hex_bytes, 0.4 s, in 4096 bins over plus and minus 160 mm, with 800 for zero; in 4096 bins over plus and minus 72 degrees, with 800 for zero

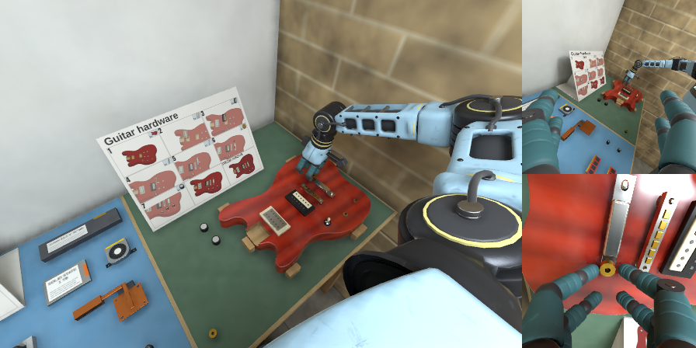R 156 586 521, -9 99 7, -66 0 -76, 21, tips 18 -19 131, 19 18 131, -19 16 130, -19 -16 130. L -470 305 -62, 51 14 85, 82 -37 -44, 112, tips 19 66 131, 19 -66 131, -19 -66 131, -19 66 131. Base. Head -38 49. Camera 664, 0 75 66, 100 0 0

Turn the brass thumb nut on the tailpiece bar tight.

8548B07EA74E801283CF480080080080080080080080E805800800800800800800800800800000800800800800800800800800800800800800800800800800800
